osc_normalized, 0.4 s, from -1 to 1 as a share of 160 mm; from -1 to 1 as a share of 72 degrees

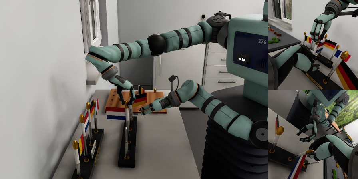R 553 -145 203, 0 -1 -100, -76 66 -1, 9, tips 13 30 104, 20 52 105, 6 51 106. L 472 -152 153, 42 -74 -53, -87 -50 0, 13, tips 13 -27 104, 18 -52 105, 4 -52 105. Base. Camera 841 601 589, -37 -85 -38, -92 40 -1

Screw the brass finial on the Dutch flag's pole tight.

[-0.047, -0.006, -0.009, -0.003, -0.001, -0.546, 1.00, 0.007, 0.038, -0.029, -0.004, -0.020, -0.011, -0.001, -0.018, -0.013, 0.000, -0.002, 0.000, 0.000, 0.000, 0.000, 0.66, 0.000, 0.000, 0.000, 0.000, 0.000, 0.000, 0.000, 0.000, 0.000, 0.000, 0.000, 0.000]
